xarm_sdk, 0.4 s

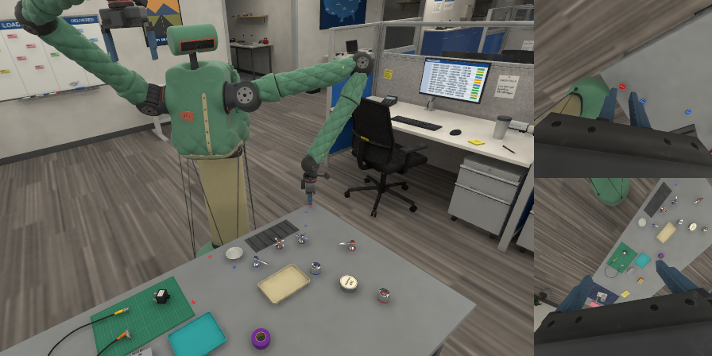R 641 34 805, 0 0 -100, 0 100 0, 110. L 227 549 37, 0 0 -100, 100 0 0, 22. Camera 1520 507 902, -87 -11 -49, -10 99 -6
right.set_servo_cartesian([641.1, 34.1, 804.6, -179.9, -0.1, -180.0])
right.set_gripper_position(850)
left.set_servo_cartesian([226.7, 548.6, 36.8, 179.8, -0.2, 90.0])
left.set_gripper_position(169)

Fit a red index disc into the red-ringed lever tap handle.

right.set_servo_cartesian([641.2, 33.8, 804.7, -179.8, -0.2, -179.9])
left.set_servo_cartesian([226.0, 547.5, 24.1, 179.8, -0.2, 90.0])
